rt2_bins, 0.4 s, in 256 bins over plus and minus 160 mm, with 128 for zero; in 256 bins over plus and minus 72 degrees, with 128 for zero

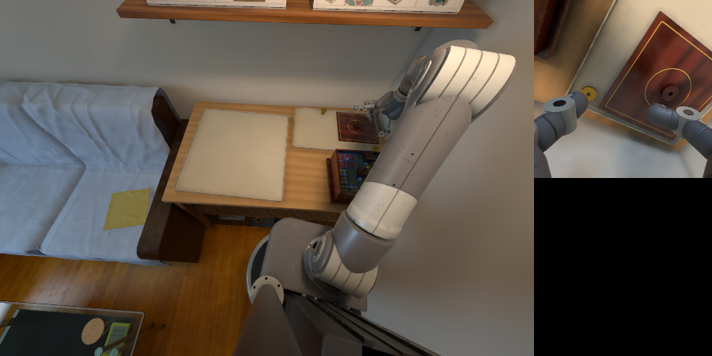R 704 -175 152, 10 3 -99, 80 60 10, 60, tips 0 -49 175, 30 121 160, 0 34 161, -30 125 157. Base. Camera 1 172 788, 44 11 -89, 24 -97 0

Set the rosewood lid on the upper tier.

0 171 137 114 128 126 145 189 128 137 123 128 127 129 128 123 127 128 127 129 128 128 128
